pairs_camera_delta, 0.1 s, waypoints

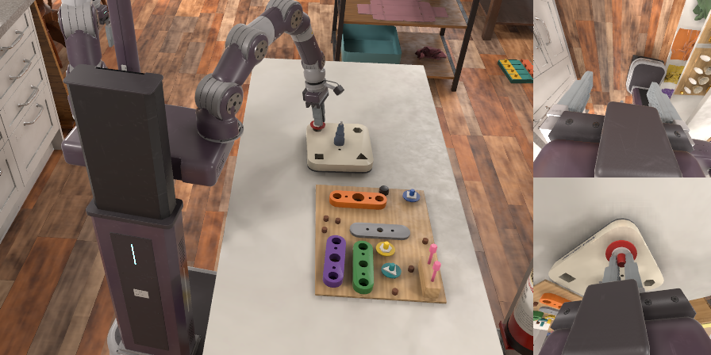R 182 -199 2015, 15 80 58, 41 -58 70, 14. L -578 -467 1989, -1 77 64, 98 15 -16, 94. Base. Camera 1219, 1 -76 -64

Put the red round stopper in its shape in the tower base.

R: position x=+1 y=+6 z=+5 grip=-7 | L: position x=+1 y=+0 z=+0 | base forward=+0 left=+0 turn_left=+0.0
